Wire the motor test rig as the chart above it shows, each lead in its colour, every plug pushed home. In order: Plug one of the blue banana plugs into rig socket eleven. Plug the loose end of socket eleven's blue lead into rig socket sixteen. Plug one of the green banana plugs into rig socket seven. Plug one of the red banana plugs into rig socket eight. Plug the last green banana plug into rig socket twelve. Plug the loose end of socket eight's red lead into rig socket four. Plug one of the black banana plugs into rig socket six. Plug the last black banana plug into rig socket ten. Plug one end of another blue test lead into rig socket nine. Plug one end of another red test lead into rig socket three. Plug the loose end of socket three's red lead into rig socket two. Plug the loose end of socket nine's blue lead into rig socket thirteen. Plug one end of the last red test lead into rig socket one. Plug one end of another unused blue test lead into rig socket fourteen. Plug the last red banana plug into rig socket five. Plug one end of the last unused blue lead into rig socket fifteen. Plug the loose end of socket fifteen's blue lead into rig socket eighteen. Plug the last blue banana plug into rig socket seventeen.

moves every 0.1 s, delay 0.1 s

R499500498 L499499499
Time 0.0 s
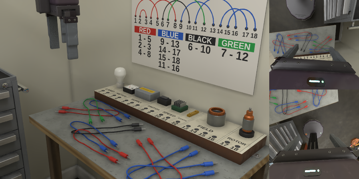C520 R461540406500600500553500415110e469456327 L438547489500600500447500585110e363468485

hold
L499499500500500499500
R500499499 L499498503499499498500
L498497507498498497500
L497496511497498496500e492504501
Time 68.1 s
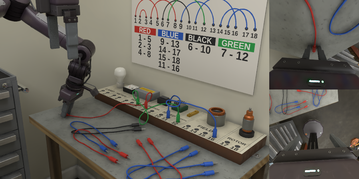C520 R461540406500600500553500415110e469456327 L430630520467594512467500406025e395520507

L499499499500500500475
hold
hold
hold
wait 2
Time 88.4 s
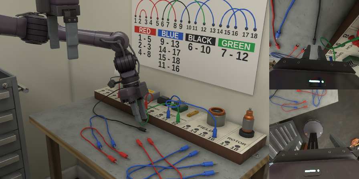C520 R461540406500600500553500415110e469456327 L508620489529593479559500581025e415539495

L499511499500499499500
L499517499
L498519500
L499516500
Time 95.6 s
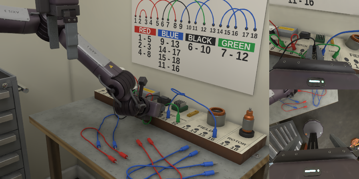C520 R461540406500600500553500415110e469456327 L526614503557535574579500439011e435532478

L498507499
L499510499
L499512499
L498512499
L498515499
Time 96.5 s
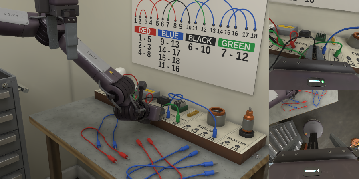C520 R461540405500600500553500415110e469456327 L527617504557533575579500439012e436536476

hold
L498506499498500501500
L499501499500500500510
L499500499
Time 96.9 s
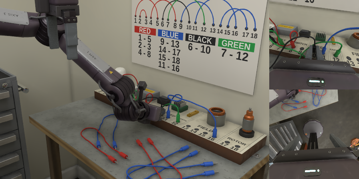C520 R461540405500600500553500415110e469456327 L527617504557533575579500439012e436536476

hold
hold
hold
hold
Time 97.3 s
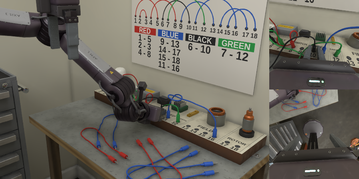C520 R462540406500600500553500415110e469456327 L527617503557533575579500439021e436536477

hold
hold
hold
L496497497
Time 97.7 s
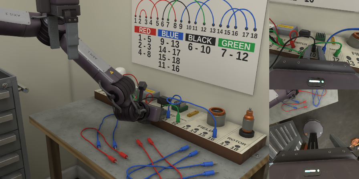C520 R462540406500600500553500415110e469456327 L527617503557533575579500439021e436535477

L492496492
L484495484
L475492476499499500500
L467486470494499501500
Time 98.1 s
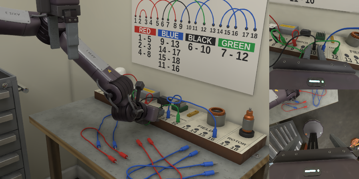C520 R462540406500600500553500415110e469456327 L523616500557533575579500439022e435534479

L464481467486498501503
L466478467474496502500e468505530
L469478469464493504500e468507526
L471484472458490506500e471505521
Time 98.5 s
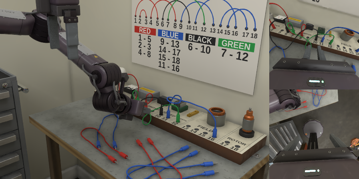C520 R461540406500600500553500415110e469456327 L509609486555550567581488443024e424536490

L472493474456488508500e477491518
L472500475456486510500e482474516
L473504475457484512500e484476513
L473510476459483515500e487491508
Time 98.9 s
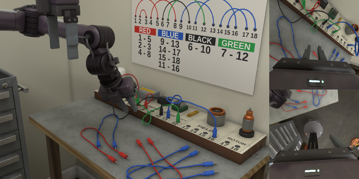C520 R461540406500600500553500415110e469456327 L497605475539587529591469472025e413531499

L474517477460483518500e491505504
L479525479465485517500
L484530484471488515500
L490525490482492511500
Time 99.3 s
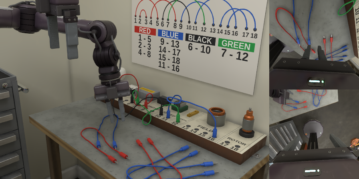C520 R461540406500600500553500415110e469456327 L486612465514597482599487509025e408532501

L494516494491496506500
L497507497
hold
hold
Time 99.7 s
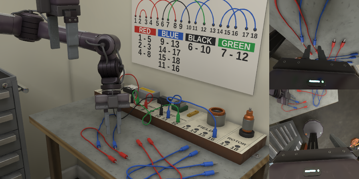C520 R462540406500600500553500415110e469456327 L484620463506593465598500518025e409538500

hold
hold
hold
hold
L500499498
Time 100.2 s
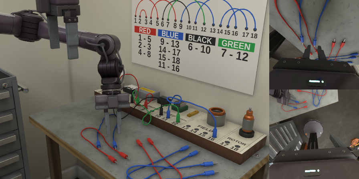C520 R461540406500600500553500415110e469456327 L484620463506594465598500518025e409538500

hold
hold
hold
L499506498500500500495
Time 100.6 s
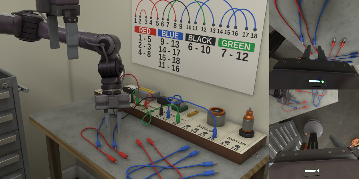C520 R461540406500600500553500415110e469456327 L484620462506594465598500518025e409538500

L500512498499500500492
L500517498
L500519499
L499516499500500499500
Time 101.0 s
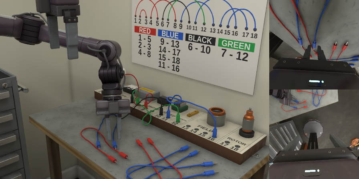C520 R461540406500600500553500415110e469456327 L484626462506593464598501518017e410540499

L499509499
L499504499
L499502499500500500500
hold
